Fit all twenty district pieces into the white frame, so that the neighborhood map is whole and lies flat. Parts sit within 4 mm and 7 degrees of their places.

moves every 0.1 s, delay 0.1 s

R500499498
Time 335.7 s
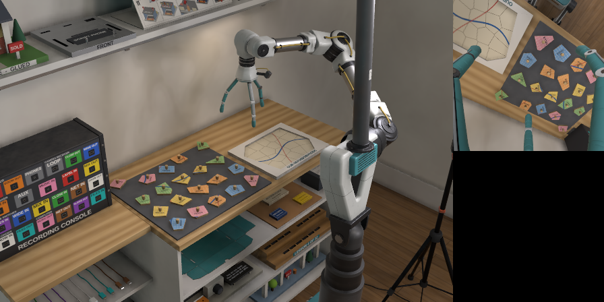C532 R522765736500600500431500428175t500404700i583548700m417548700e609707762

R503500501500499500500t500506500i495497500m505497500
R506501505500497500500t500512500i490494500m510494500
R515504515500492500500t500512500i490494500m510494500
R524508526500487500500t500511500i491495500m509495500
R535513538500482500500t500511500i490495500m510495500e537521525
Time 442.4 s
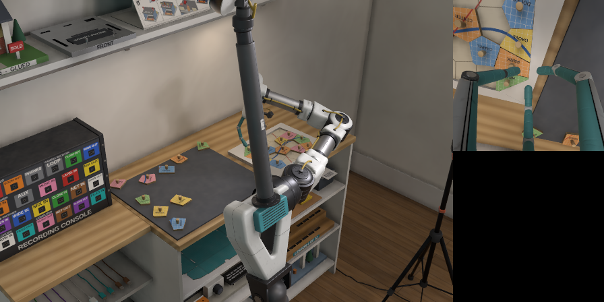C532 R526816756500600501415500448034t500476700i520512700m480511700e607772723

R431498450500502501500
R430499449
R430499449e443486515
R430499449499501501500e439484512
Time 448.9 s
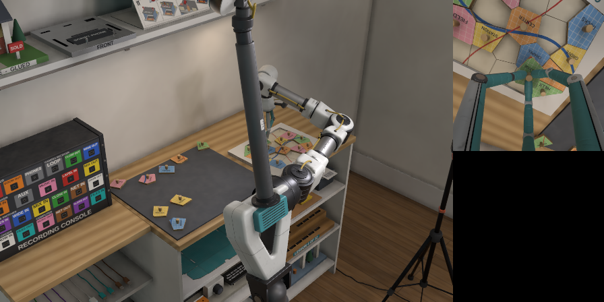C532 R546818781499600500431499428008t500490699i510506700m491505699e610774721

R529503521m508496497
R516502511i492496497
R507500504501499500500
hold
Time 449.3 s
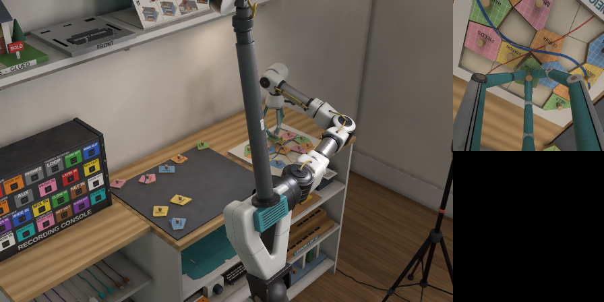C532 R555820788500600500433500426008t500490699i509506700m491505699e612775720

hold
hold
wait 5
R499503498
R498509498500499500500
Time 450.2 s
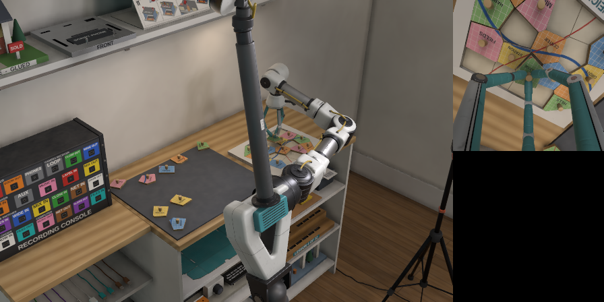C532 R555820788500600500433500426008t500490699i509506700m491505699e612775720

R499513499
R499514499
R500512498
R500510498
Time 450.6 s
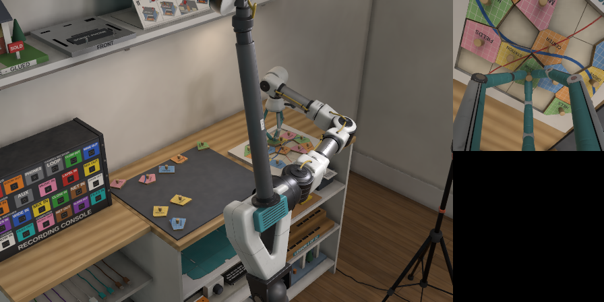C532 R555824788500600500434500425008t500490699i509506700m491505699e613776720

R501507497
R503505496
hold
hold
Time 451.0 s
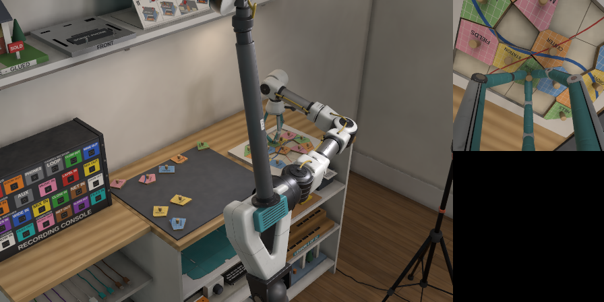C532 R555827788500600500434500425008t500490699i509506700m491505699e614777719

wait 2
R500499498t500503499i496497498m504498498
R500500498t500501500i500500501m500500501
Rt500499500i501501500m499500500
R500499498t500498500i501501500m499501500
R500497498t500498499i502501499m498501499
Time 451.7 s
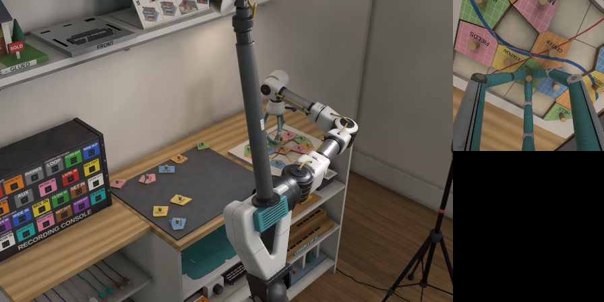C532 R556827787500600500434500425011t500489699i511507700m489506700e614777719

R500493498t500497500i503501500m498502500
R498486498500501500500t500492500i507504500m493504500
R495480498500503500500t500490501i508504500m492505500
R487475498500509500500e487491509
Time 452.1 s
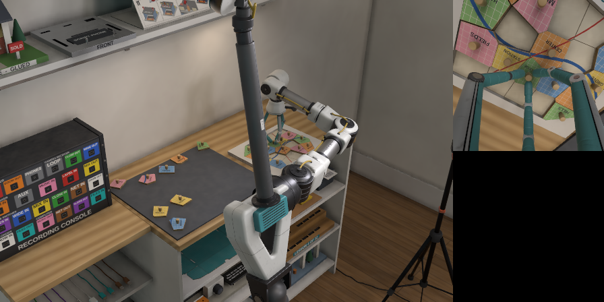C532 R556826787500600500433500425019t500484699i514508700m486508700e614777719

R477475498500517500500
R463478498500528500500
R450484497500536500500
R441488497500543500500
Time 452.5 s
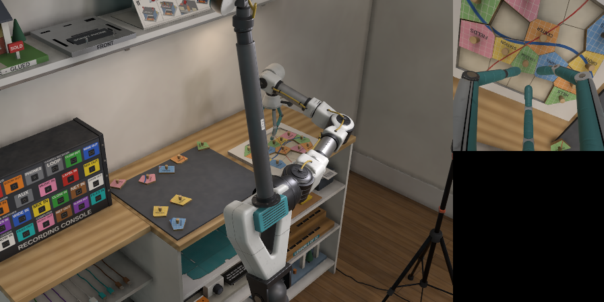C532 R549819787500600500423500437033t500477700i520511700m480512699e609774722

R436490496500546500500e456487519
R434492496500548500500
R434495496500549500500
R434497496500549500500
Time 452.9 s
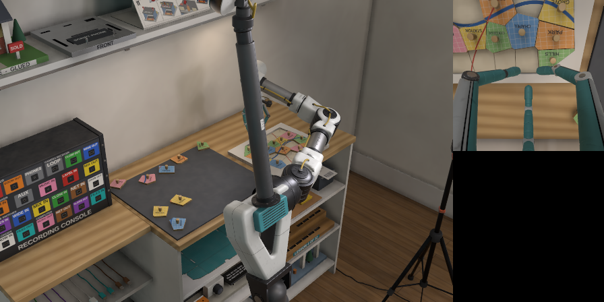C532 R530816787500600500402500480033t500477700i520511700m480512699e596770728

R434499496500550500500
R434500496501550500500e446491511
R434500496501549500500e445491508
R434501496501549501500e444492506
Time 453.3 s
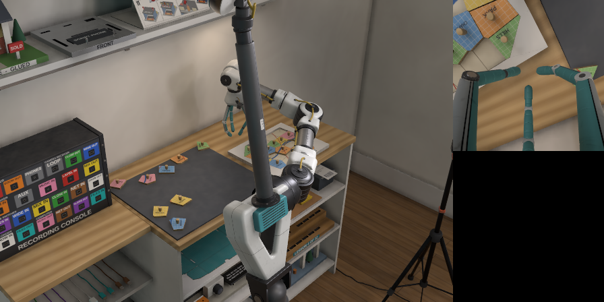C532 R509816786501600499406501534033t500477700i520511700m480512699e580767732

R435502496501549501500e444494503
R439504496501546501500
R446505496501541501500
R458505496501531501500
